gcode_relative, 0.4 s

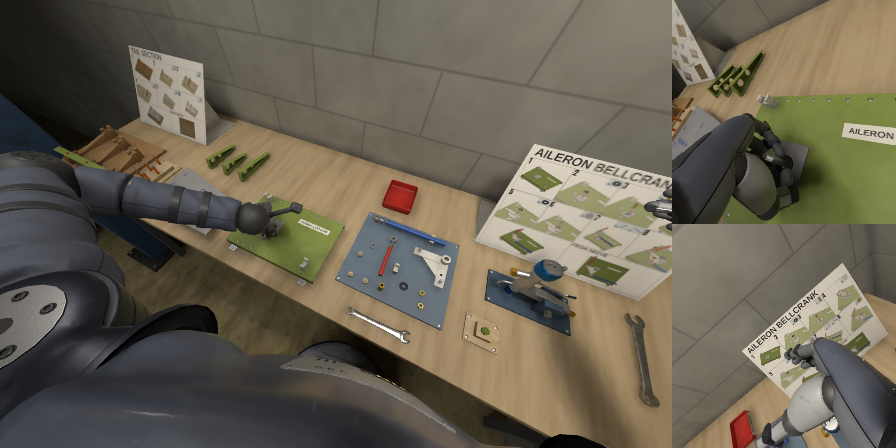R 462 -384 359, 58 69 -43, 63 -72 -29, 96, tips 15 -12 123, 21 106 124, 4 106 125, -13 107 122, -28 104 102. L 438 328 15, 1 -1 -100, -82 -58 0, 8, tips 18 -30 107, 18 -62 108, 6 -44 65, -10 -41 58, -22 -41 52. Base. Head 17 56. Camera 119 21 613, 54 16 -83, 29 -96 0

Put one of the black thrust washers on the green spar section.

T2 G91 G1 X0.0 Y0.0 Z0.0 A0.0 B0.0 C0.0 S9.6
T2 M100 (thumb) 0.2 4.5 2.2
T2 M100 (index) 0.0 -6.6 2.5
